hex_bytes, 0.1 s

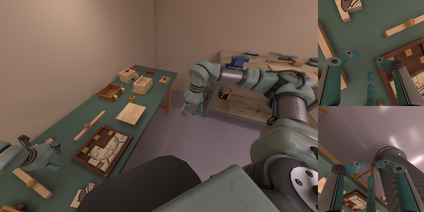R 170 436 403, 0 100 0, 2 0 -100, 39, tips 0 -25 146, 20 11 147, -30 17 147. L -482 513 192, -21 91 37, 27 -31 91, 46, tips 0 14 147, 35 -20 147, -34 -20 147. Base. Camera 607, 0 70 72, 100 0 0

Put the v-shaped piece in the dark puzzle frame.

800800800800800800BAF8008008008008008008008008008987B180B84A85E664AC7800800800800800800800800800800800800
